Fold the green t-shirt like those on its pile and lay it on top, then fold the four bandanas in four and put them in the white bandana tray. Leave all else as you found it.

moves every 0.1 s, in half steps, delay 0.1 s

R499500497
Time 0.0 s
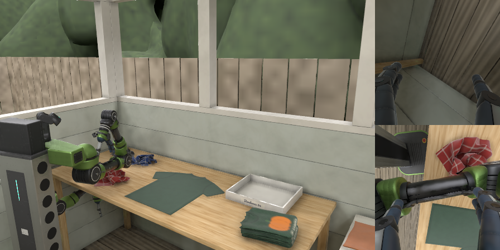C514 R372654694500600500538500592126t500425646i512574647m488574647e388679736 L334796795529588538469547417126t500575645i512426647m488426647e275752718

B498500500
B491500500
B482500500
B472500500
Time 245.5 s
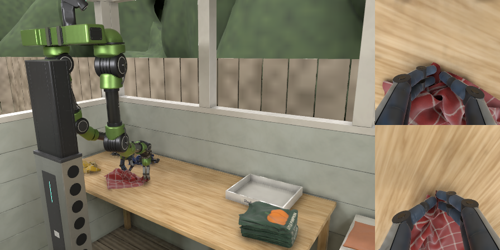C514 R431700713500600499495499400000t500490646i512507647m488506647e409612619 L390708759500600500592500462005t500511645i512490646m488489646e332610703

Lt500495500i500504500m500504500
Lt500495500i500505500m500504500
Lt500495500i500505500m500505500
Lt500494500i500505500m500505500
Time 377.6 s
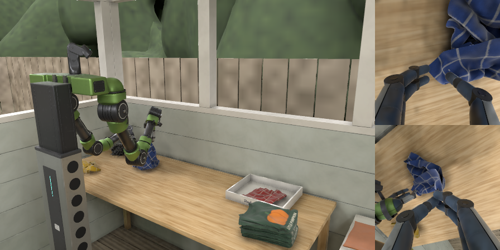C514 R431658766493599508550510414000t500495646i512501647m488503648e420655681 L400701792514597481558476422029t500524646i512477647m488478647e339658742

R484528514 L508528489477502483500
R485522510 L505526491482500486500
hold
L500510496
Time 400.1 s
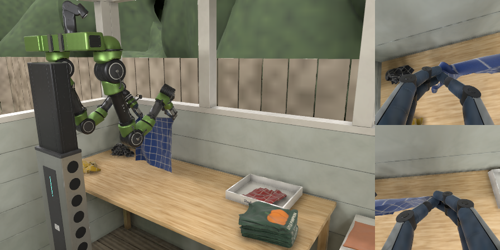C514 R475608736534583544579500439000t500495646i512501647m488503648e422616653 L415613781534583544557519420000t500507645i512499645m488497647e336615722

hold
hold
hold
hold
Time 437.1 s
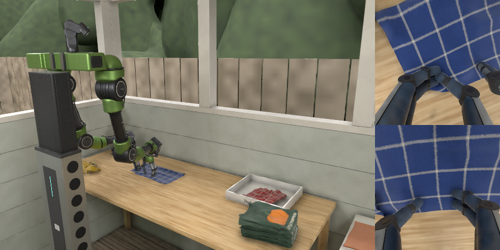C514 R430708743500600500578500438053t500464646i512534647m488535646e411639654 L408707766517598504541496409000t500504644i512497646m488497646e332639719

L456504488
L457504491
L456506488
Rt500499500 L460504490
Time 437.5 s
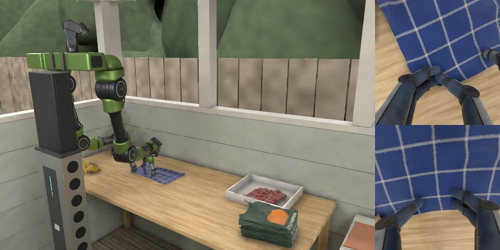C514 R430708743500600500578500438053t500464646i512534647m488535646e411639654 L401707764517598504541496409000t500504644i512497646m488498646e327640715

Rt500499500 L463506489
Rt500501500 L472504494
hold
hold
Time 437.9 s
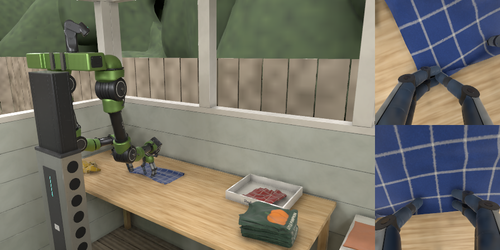C514 R430708743500600500578500438054t500464645i512534647m488535646e411639654 L396707763517598504541496409000t500504644i512497646m488498645e324641712

hold
hold
L487500495
L474494493
Rt500501500 L460492490
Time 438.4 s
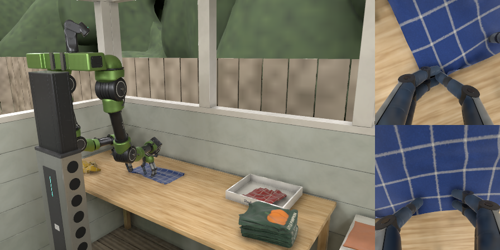C514 R430708743500600500578500438053t500464645i512534647m488535646e411639654 L394707763517598504541496409000t500504644i512497646m488498646e323641711

Ri500501500m500499500 L454486489
Rm500499501 L456470488
Rt500501500 L464448490
L484428496
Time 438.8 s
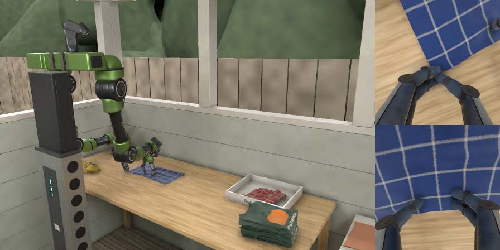C514 R430708743500600500578500438053t500464645i512535647m488535647e411639654 L387703761517598504541496409000t500504644i512497646m488498646e319641706

L500420500
Rt500501500 L506438501
Ri500499500 L506462501
L503486499
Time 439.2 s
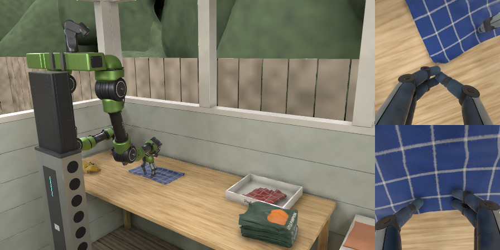C514 R430708743500600500578500438053t500464645i512535647m488534647e411639654 L387693761517598504541496409000t500504644i512497646m488498646e318641706

Lt500499500i500501500m500501500
Rt500501500
Rm500499500 Li500501500
Lm500501499
hold
hold
Rm500500499
Ri500501500
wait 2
R499506497
Rm500500501
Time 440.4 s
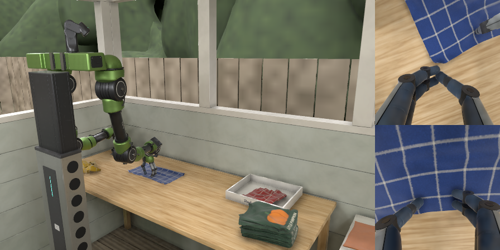C514 R430708743500600500578500438052t500465645i512534647m488534647e411639654 L388692761517598504541496409000t500505645i512496646m488497646e319641706

hold
Ri500500501
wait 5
Rt500500501 L517496516499494502500t500499500i500501500m500501500
L535492532497490505500t500509501i500491501m500491501
Rm500501500 L555488545496484507500t500519501i500483501m500483501
Ri500500499 L566488551496480507500t500524500i500471500m500471500
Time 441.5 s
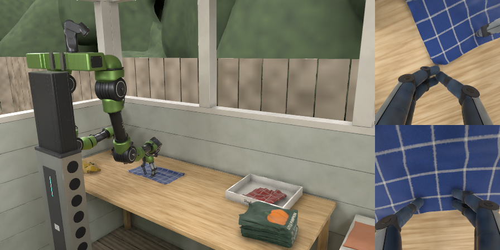C514 R430708743500600500578500438052t500465646i512535647m488534647e411639654 L389692763516599504543496410000t500506645i512495647m488495646e320641708

L574488553496478507500t500523500
L581488552496474507500m500484499
L589490550495474509500m500493500
Rt500499499 L598494550495472509500m500497500
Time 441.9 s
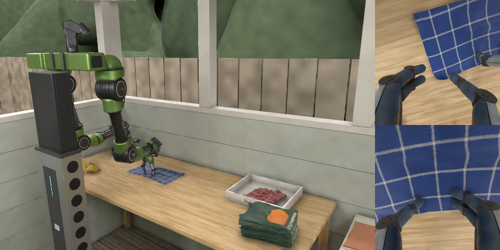C514 R430708743500600500578500438052t500465646i512534646m488535647e411639654 L402690772511599503555496416049t500534646i512467647m488468646e331639721

L612498548495470509500
L626502544497468510500
L634506533497468510500
L637510518498470508500
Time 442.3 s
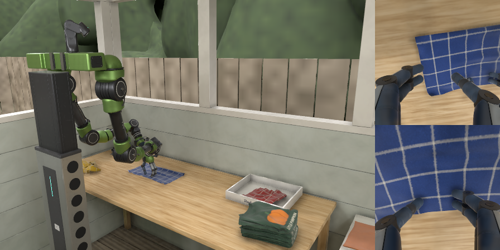C514 R430708743500600500578500438053t500464645i512534646m488534646e411639654 L416689779506600501566497425052t500535646i512466647m488466647e341634729

Ri500500501 L626514497498472508500
L613518474499476506500
Rt500500501 L600526453
L588536440
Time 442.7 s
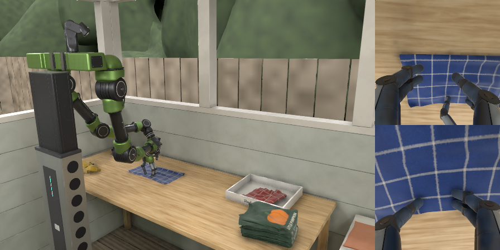C514 R430708743500600500578500438053t500464645i512534646m488534646e411639654 L436691780500600500577500436052t500535646i512466647m488466647e357626737

L568546443
L550552452501498498500
L529560468
L514564478
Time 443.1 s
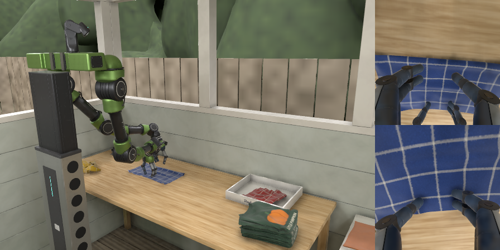C514 R430708743500600500578500438053t500465646i512534647m488535646e411639654 L449697772499600500579501439052t500535646i512466647m488466647e365621736

L504550488
hold
hold
Rm500500501
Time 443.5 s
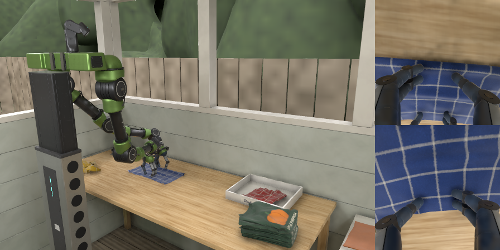C514 R430708743500600500578500438053t500465646i512534647m488535646e411639654 L450705769500600500579500439052t500535646i512466647m488466647e369618737

hold
hold
L498504499
L498508499
R499508497 L498510499
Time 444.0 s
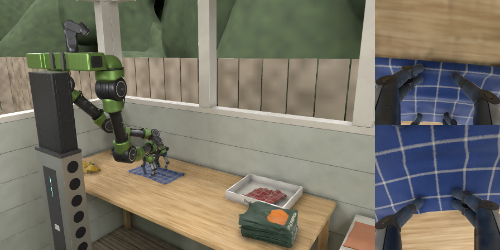C514 R430708743500600500578500438052t500464646i512534647m488534647e411639654 L450706769500600500579500439052t500535646i512466647m488466647e369618737

Rt500500499m500501500 L500512500
Ri500501500 L500514500
L498514499
L498514499
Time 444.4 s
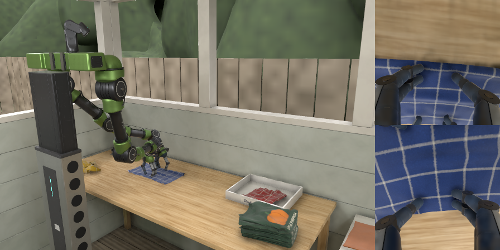C514 R430708743500600500578500438053t500464645i512534647m488534647e411639654 L450707769500600500579500439052t500535646i512466647m488466646e370616738

R498508499
hold
Rt500500501 L496512498
R499510497 Lt500501500
L496512498
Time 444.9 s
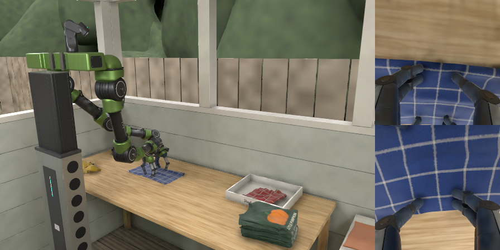C514 R430708743500600500578500438053t500465645i512535647m488535647e411639654 L451708769500600500579500439052t500535645i512466646m488465646e371616738

hold
hold
Rt500504500i500496500m500496500 Lt500496500i500504500m500504500
Rt500505500i500495500m500495500 L496510498t500495500i500505500m500505500
R499508497
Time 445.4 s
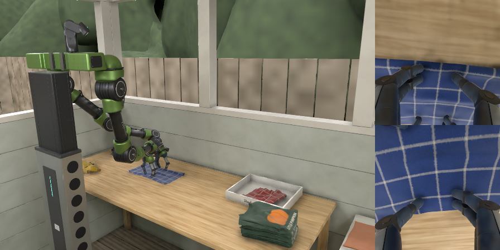C514 R430708743500600500578500438051t500466645i512534647m488534646e411639654 L451708769500600500579500439051t500534645i512466646m488466646e371616738

Rt500505500i500495500m500495500 L496508498t500495500i500505500m500504500
R499510497t500505500i500495500m500495500 Lt500496500i500504500m500504500
Rt500505500i500495500m500495500 Lt500496500i500504500m500504500
Rt500505500i500495500m500495500 L495510497t500496500i500504500m500504500
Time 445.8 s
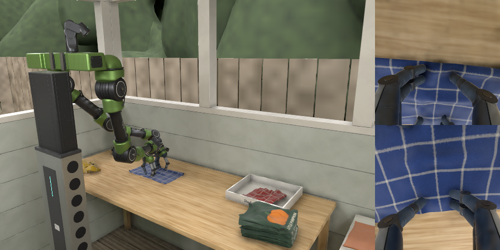C514 R430708743500600500578500438041t500471645i512529646m488528646e411639654 L451708769500600500579500439042t500530645i512471646m488470646e371616738

Rt500505500i500495500m500495500 Lt500496500i500504500m500504500
Rt500505500i500495500m500495500 Lt500496500i500504500m500504500
R499508497t500505500i500495500m500496500 Lt500496500i500504500m500504500
Rt500505500i500495500m500496500 L496508498t500496500i500504500m500504500
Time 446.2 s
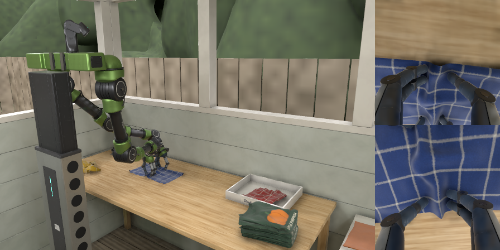C514 R430708743500600500578500438032t500475645i512524646m488524646e411639654 L451708769500600500579500439036t500527645i512474646m488474646e371616738

R499510497t500505500i500496500m500496500 Lt500496500i500504500m500504500
Rt500504500i500496500m500496500 L496510498t500496501i500504501m500504501
Rt500504500i500496500m500496500 Lt500496501i500504501m500504501
Rt500504500i500496500m500496500 Lt500496500i500504500m500504500
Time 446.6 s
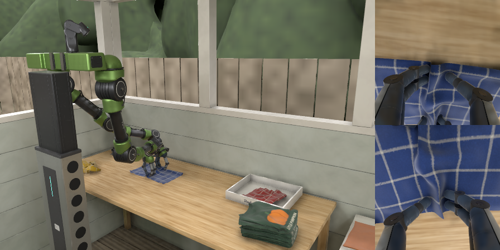C514 R430708743500600500578500438023t500480645i512520646m488519646e411639654 L451707769500600500579500439028t500523645i512478646m488477646e371616738

Rt500504500i500496500m500496500 L495510497t500495500i500505500m500505500
Rt500504501i500496501m500496501 Lt500495500i500505500m500505500
Ri500496501m500496501 L495508497t500495500i500505500m500505500
Rt500501500i500495500m500496500 Lt500495500i500505500m500505500
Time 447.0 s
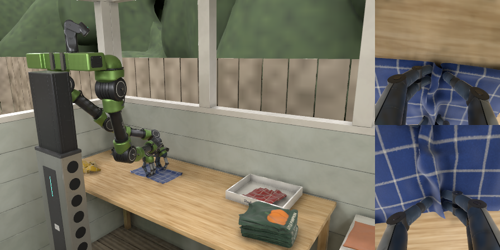C514 R430708743500600500578500438015t500483646i512516647m488515647e411639654 L451707769500600500579500439017t500517645i512484647m488483646e370616738

Rt500499500i500494500m500495500 Lt500495500i500505500m500505500
Ri500494500m500494500 L496510498t500495500i500505500m500505500
Ri500494500 Lt500495500i500505500m500505500
R499508497i500499500m500494500 Lt500497500i500505500m500506500
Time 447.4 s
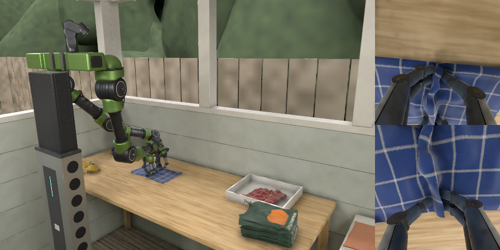C514 R430708743500600500578500438011t500482646i512511647m488510647e411639654 L451707769500600500579500439010t500514646i512488647m488485647e370616738

Rm500494500 Lt500500499i500506500m500501500
Rm500494500 L496510498t500500499i500507499
R499510497m500494500 L496508498t500498499i500502499m500502499
Rt500501500i500499500m500499500 Lt500494498i500503498m500505498
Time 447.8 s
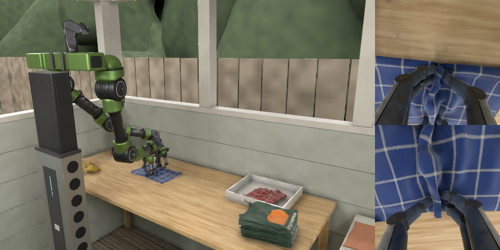C514 R430708743500600500578500438008t500482646i512511647m488505647e411639654 L451707769500600500579500439009t500515646i512491647m488487647e370616738

Rt500505498i500496498m500497498 Lt500490497i500506497m500507498
Rt500508497i500494498m500495497 L496508498t500489496i500508497m500508497
Rt500509497i500493497m500494497 L496508498
Li500505498
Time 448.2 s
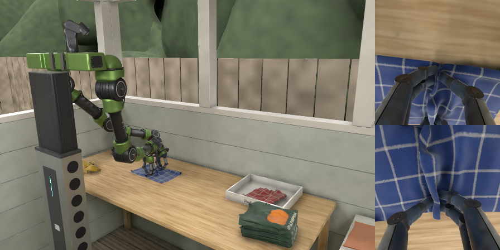C514 R430708743500600500578500438003t500486644i512509646m488503646e411639654 L450708769500600500579500439000t500509644i512493646m488490645e370616738

L498508499t500495498
R496508498
Ri500496499
R496510498
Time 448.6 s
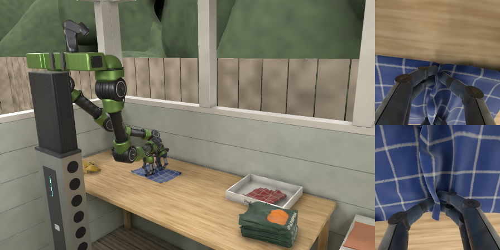C514 R430708743500600500578500438001t500487644i512506645m488503646e411639654 L451708769500600500579500439000t500509644i512493645m488490645e371616738

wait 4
L496510498
hold
L496508498
hold
hold
hold
R499508497
hold
hold
hold
R498510499
L496510498
hold
hold
L496508498
R497508496
hold
hold
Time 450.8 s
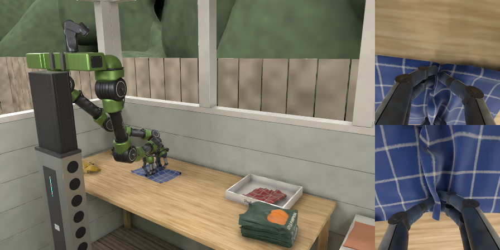C514 R430708743500600500578500438001t500487644i512506645m488503645e411639654 L451708769500600500579500439000t500509644i512493645m488490645e370616738

R499510497 L496510498
hold
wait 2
R497494496 L498494499
R497478496500502500500 L496476498499500502500
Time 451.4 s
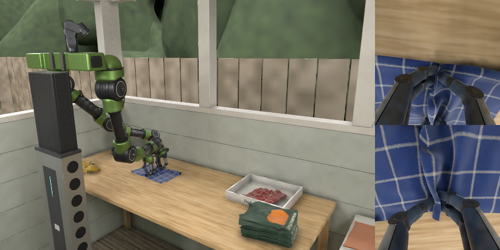C514 R430708743500600500578500438001t500487644i512506645m488503645e411639654 L450708769500600500579500439000t500509644i512493645m488490645e371616738

R496456495 L499454497
R496438495 L497436496m500504499
R494428494 L496428495
R496426495 L496426495
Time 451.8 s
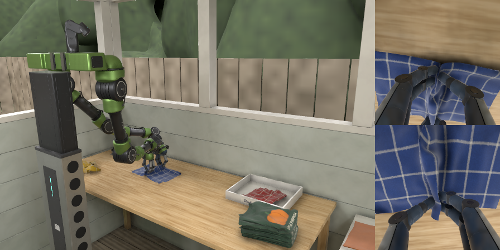C514 R430701743500600500578500437000t500488644i512505645m488503646e411640652 L451701769500600500579500439000t500509644i512493646m488491645e368619736

R497432496 L497432496
R499442497m500495498 L496442498
R499460497 L496462498
hold
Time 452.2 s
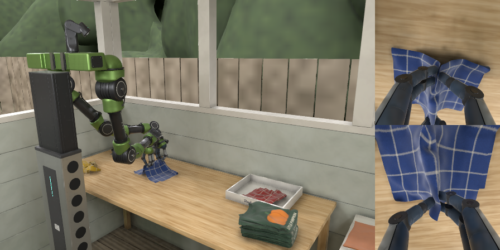C514 R429691742500600500578500437000t500488644i512505645m488503646e410640651 L450691769500600500579500439000t500509644i512493646m488491645e364622734

hold
R498498499
hold
hold
R497476501 L497470501
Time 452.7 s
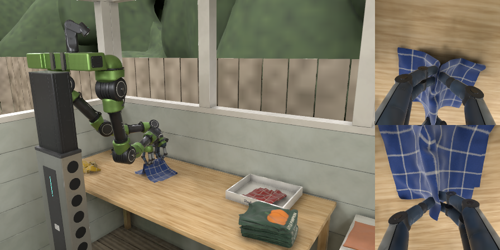C514 R429689742500600500578500437000t500488644i512505645m488503646e410640652 L450689769499600500579500439000t500509644i512493646m488491645e364623734

R495450502501498498500 L496442503503500499500
R493426505 L494414508504500497500
R490418506504498497500 L488404510504500497500
R485414510504498497500 L484402514505500496500
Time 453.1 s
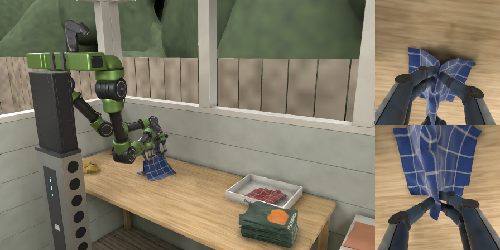C514 R429680743501600501578500438000t500488644i512505645m488503646e410640653 L449679770500600501579500439000t500509644i512493646m488491645e362624733

R482412513504498497500 L479404518
R477418517505498496500 L473418522504498497500
R473426522505496496500 L466432525504494497500
R465440527504492497500 L456446531505488498500
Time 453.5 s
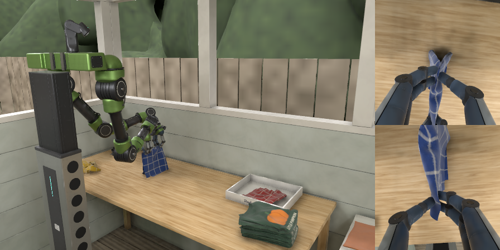C514 R426668745502600503579500439000t500488644i512505645m488503646e411639655 L447666773502600503579500439000t500509644i512493646m488491645e361625734

R458448532504484497500 L445454539505482498500
R449454541504480497500 L434460549505480498500
R438460549505478498500 L422464558505478498500
R429464557505476498500 L408468567505478498500
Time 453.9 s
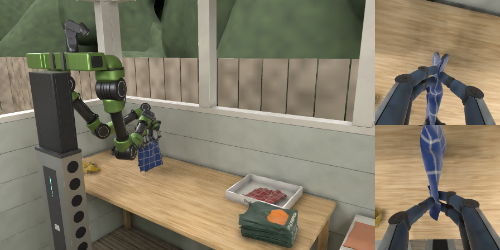C514 R420660751504600505583500445000t500488644i512505645m488503646e411638660 L438659779503600506584501446000t500509644i512493646m488491645e357627734

R419468563505476498500 L400470574505478498500
R413472570505476498500 L393476579504478497500
R408476571505478498500 L389480581504480497500
R407480573505480498500 L387486581504480497500
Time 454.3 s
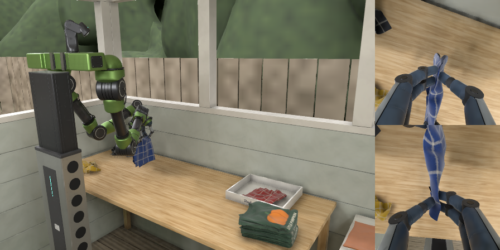C514 R408655761504600508590500456000t500488644i512505645m488502646e409635669 L423654791504600509590500457000t500509644i512493646m488491645e349629736

R408484571505482498500 L390488580504482500500
R410488568505482498500m500495498 L394490577504482500500
R413492565504484500500 L395494574504484500500
R417494562504484500500i500497499 L399496571504486500500
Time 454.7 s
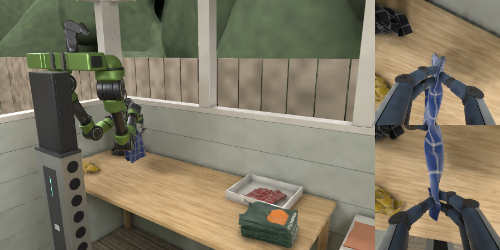C514 R394653772504599511594500465000t500488644i512505645m488502646e406631679 L406652803504599511594500466000t500509644i512493646m488491645e342631738

R423496559503486499500t500505498 L406498566503488499500
R444498543503490499500 L432498548
L461498527502494501500
L484500509
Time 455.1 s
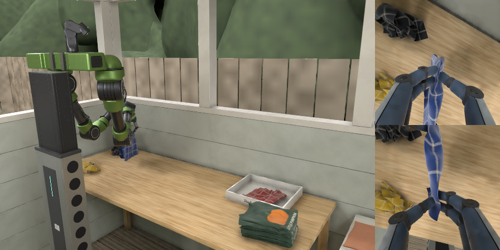C514 R382652781504599512596500472000t500488644i512505645m488502646e401626688 L392652814504599512596500472000t500509644i512493646m488491645e336631741

hold
R499500497
hold
hold
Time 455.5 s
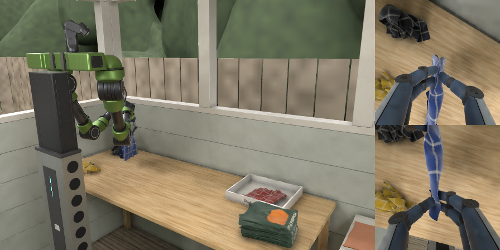C514 R382652781504599513596500472000t500488644i512505645m488502646e401625688 L392652814503599513596501473000t500509644i512493646m488491645e336631741

B500497499
B501489497
B503478494
L506498494 B504467490
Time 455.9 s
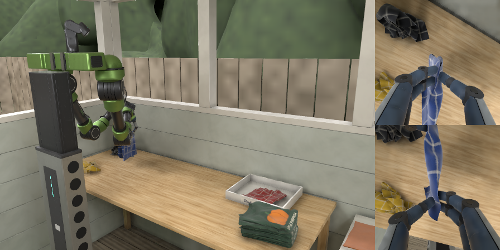C514 R384652780504599513596500472000t500488644i512505645m488502646e402625687 L394652813503599513596500472000t500509644i512493646m488491645e338631740

B505458487
B505449484
B506442482
B506436481
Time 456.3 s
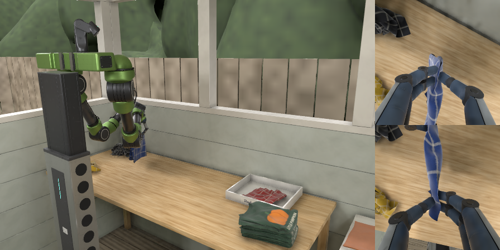C514 R406652769504599513595500468000t500488644i512505645m488502646e418626676 L417652801504599513595501468000t500509644i512493646m488491645e355631732

B507432480
B507430479
B507430478
B507432479
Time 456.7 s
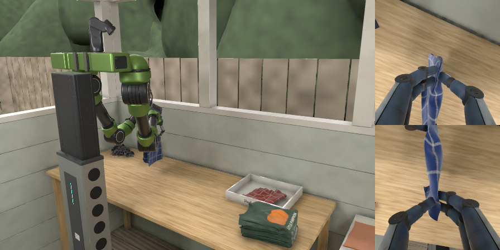C514 R436652749505599512593500462000t500488644i512505645m488502646e442625657 L449652781504599513593501463000t500509644i512493646m488491645e383631716

B507436480
B506441482
B506448484
B505456487
